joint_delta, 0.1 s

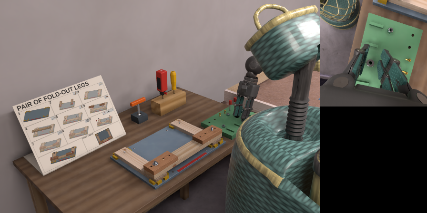R joints 131 72 46 113 118 73 -69, 623 -382 71, -6 34 -94, 98 18 0, 31. Torso joints 505. Camera -418 644 862, 77 -44 -46, -52 -85 -5

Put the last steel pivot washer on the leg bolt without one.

R488498495498497491486500
